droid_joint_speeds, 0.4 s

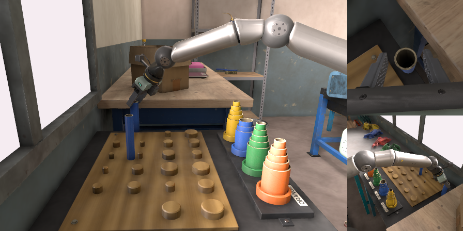R joints 21 62 10 48 -29 34 30, 834 -279 117, 54 -32 -78, -50 -86 0, 51. Torso joints 469. Base. Camera 723 696 363, -4 -95 -30, -100 4 0

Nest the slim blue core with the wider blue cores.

[0.00, 0.00, 0.00, 0.00, 0.00, 0.00, 0.00, 0.74, 0.000, 0.000, 0.000, 0.000]
